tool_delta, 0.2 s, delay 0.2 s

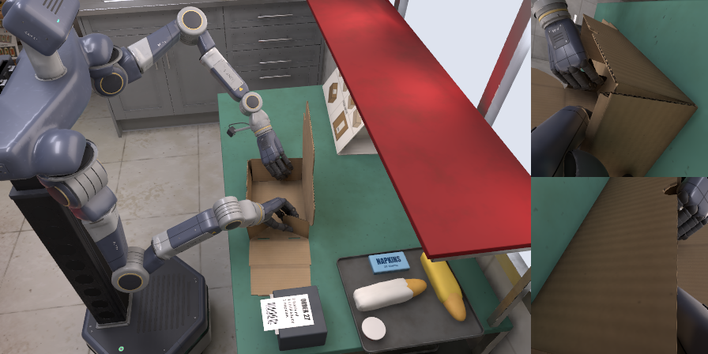R 52 959 731, 66 73 -17, 26 -1 97, 0, tips 8 41 123, 22 54 125, 3 52 126, -12 51 121, -29 49 110. L 39 948 949, 53 85 -3, 1 3 100, 21, tips 14 -32 123, 21 -69 126, 4 -67 126, -12 -66 121, -28 -65 109. Base. Camera 982, -1 72 70, 100 1 0

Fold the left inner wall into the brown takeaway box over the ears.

R511500511500503499500t510530486i498485493m502490494r500498499l502499499 L502501506491501506479t504472488i499519494m501510496r500508499l500502500 B500500500
